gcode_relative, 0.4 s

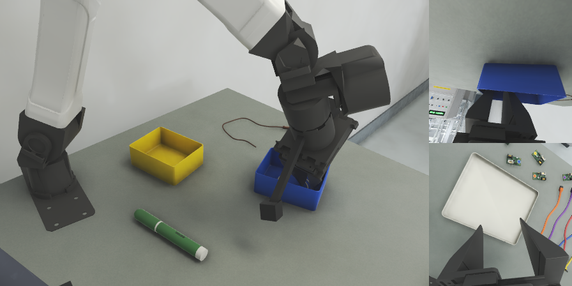R 333 -301 108, 44 10 -89, 69 -67 27, 75. L 391 68 18, 54 12 -83, -23 97 -1, 18. Camera 3 -224 394, 48 68 -55, 83 -56 2

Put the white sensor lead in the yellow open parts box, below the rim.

T2 G91 G1 X0.8 Y0.2 Z-0.1 A-0.5 B-0.9 C0.1 S0.0
